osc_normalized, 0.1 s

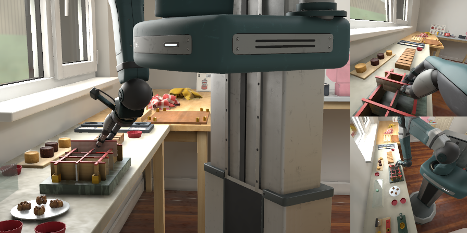R 78 -474 91, 42 -42 -80, -61 -79 9, 0, tips 15 38 124, 22 52 125, 5 53 125. Base. Camera 468 719 356, -45 -88 -16, -89 46 -1

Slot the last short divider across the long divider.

[-0.001, -0.001, -0.015, 0.000, 0.000, 0.000, 1.00, 0.000, 0.000, 0.000, 0.000, 0.000, 0.000, 0.000, 0.000, 0.000, 0.000, 0.000, 0.000]
